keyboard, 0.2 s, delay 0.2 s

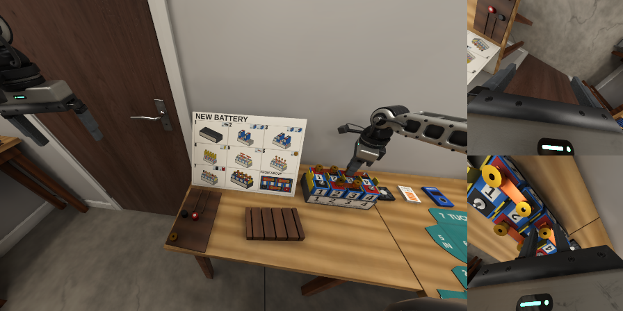R 427 419 386, 0 100 0, 55 0 84, 31. L -393 219 305, 0 100 0, -98 0 -17, 110. Base. Camera 540, 0 67 74, 100 0 0

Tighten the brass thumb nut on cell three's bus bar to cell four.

R> q13 x23
